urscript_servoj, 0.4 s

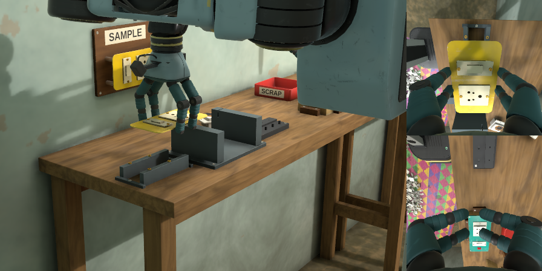R joints 104 91 -105 108 -90 89 -163, 397 -430 143, 0 0 -100, 100 0 0, 14, tips 19 -15 109, 19 15 109, -19 15 109, -19 -15 110. L joints 94 22 -101 98 -89 80 76, 441 47 101, 1 0 -100, 100 1 1, 75, tips 19 46 131, 19 -46 131, -19 -46 131, -19 46 131. Torso joints 674. Base. Camera -311 898 434, 59 -75 -31, -79 -62 0
servoj([1.8084, 1.5813, -1.8268, 1.8811, -1.5668, 1.5471, -2.8431]) # right
rq_move(224) # right
set_thumb([0.019, -0.015, 0.109]) # right
set_index([0.019, 0.015, 0.109]) # right
set_middle([-0.019, 0.015, 0.109]) # right
set_ring([-0.019, -0.015, 0.110]) # right
servoj([1.6367, 0.3800, -1.7665, 1.7052, -1.5448, 1.4048, 1.3288]) # left
rq_move(84) # left
set_thumb([0.019, 0.046, 0.131]) # left
set_index([0.019, -0.046, 0.131]) # left
set_middle([-0.019, -0.046, 0.131]) # left
set_ring([-0.019, 0.046, 0.131]) # left
set_torso([0.674])
set_base([0.000, 0.000, 0.0000])

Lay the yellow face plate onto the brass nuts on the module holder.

servoj([1.8079, 1.5819, -1.8273, 1.8793, -1.5674, 1.5460, -2.8454]) # right
set_middle([-0.019, 0.016, 0.109]) # right
servoj([1.5813, 0.5113, -1.8238, 1.7516, -1.6193, 1.3461, 1.2462]) # left
rq_move(118) # left
set_thumb([0.019, 0.038, 0.132]) # left
set_index([0.019, -0.034, 0.132]) # left
set_middle([-0.019, -0.035, 0.132]) # left
set_ring([-0.019, 0.035, 0.132]) # left
set_base([0.000, 0.000, 0.0004])
